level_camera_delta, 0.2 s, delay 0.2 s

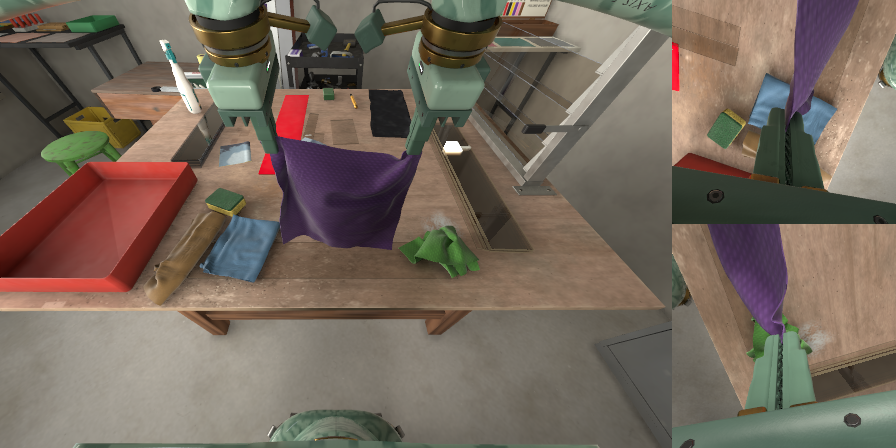R 118 187 314, 1 98 20, 0 -20 98, 2. L -97 184 312, 0 98 22, -1 22 -98, 2. Base. Head 0 50. Camera 496, 0 77 64, 100 0 0

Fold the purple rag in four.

R500500500500500500498 L500500500500500500498 B500500500
